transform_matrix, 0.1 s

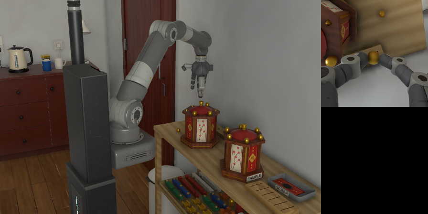R 654 288 224, 1 0 -100, 50 87 1, 15, tips 0 -22 176, 30 104 172, 0 16 178, -30 104 172. Base. Camera -559 -1283 826, 49 81 -33, 85 -52 0
matrix: -0.867 0.498 0.009 0.654 0.498 0.867 0.003 0.288 -0.007 0.007 -1.000 0.224; gripper: 0.015; thumb: 0.000 -0.022 0.176; index: 0.030 0.104 0.172; middle: 0.000 0.016 0.178; ring: -0.030 0.104 0.172
base: 0.000 0.000 0.000

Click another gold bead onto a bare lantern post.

matrix: -0.863 0.506 -0.004 0.648 0.506 0.863 -0.001 0.242 0.003 -0.003 -1.000 0.245; gripper: 0.001; thumb: 0.000 -0.015 0.173; index: 0.030 0.099 0.174; middle: 0.000 0.006 0.174; ring: -0.030 0.096 0.175
